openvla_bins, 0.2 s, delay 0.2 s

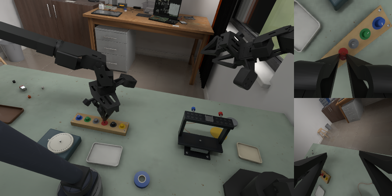R 206 -135 543, -59 -1 81, 78 27 57, 66. L -145 64 571, -9 78 62, -57 -55 61, 13. Camera 467, 9 -78 -62

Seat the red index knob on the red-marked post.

128 128 128 128 128 128 255 127 131 130 128 127 128 33
